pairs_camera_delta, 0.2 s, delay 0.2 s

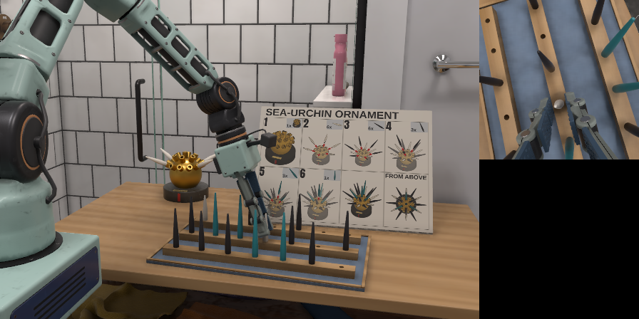R 48 134 1067, 33 94 11, -29 21 -93, 20. Base. Camera 425, 0 -98 -22

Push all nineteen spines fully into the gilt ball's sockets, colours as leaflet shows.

position x=+1 y=+6 z=+1 rotation rx=+0.1 ry=-0.1 rz=+0.0 grip=-1 | base forward=+0 left=+0 turn_left=+0.0
